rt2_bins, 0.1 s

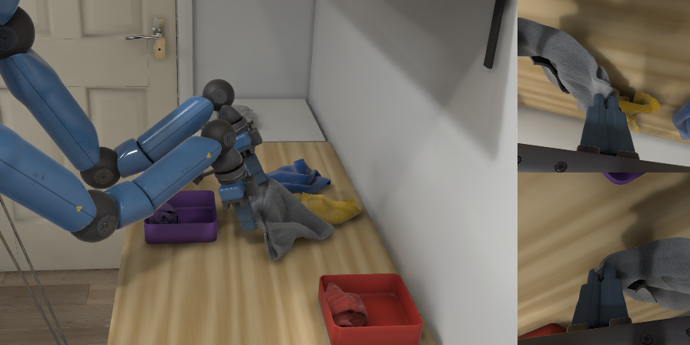R 578 131 858, 31 0 -95, 28 96 9, 4. L 616 269 906, 44 -19 -88, 13 98 -15, 3. Base. Camera 441 -1132 1590, 11 90 -43, 99 -11 3

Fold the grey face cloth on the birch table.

0 129 118 136 125 123 136 243 125 125 131 131 128 131 254 128 128 128
